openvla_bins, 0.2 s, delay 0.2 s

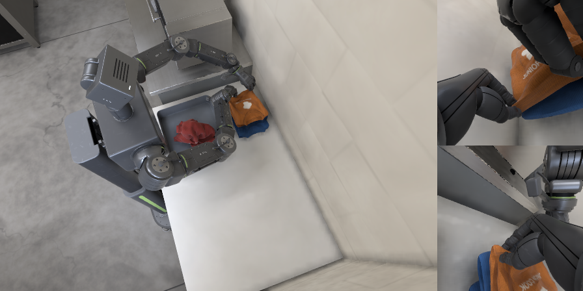R 61 -275 1352, 21 26 94, 28 -94 20, 3, tips 12 27 105, 17 42 105, 4 43 105, -11 41 103, -24 40 92. L 176 -318 1366, 39 35 85, -66 -54 52, 2, tips 13 -27 106, 15 -41 105, 7 -41 107, -11 -38 102, -23 -40 92. Base. Camera 1208, -5 -40 -92

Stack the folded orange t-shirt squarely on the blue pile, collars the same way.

127 129 131 128 128 128 0 128 128 128 128 128 128 128 128 128 128 128 128 128 128 128 127 129 131 128 128 128 0 128 128 128 128 128 128 128 128 128 128 128 128 128 128 128 128 128 128
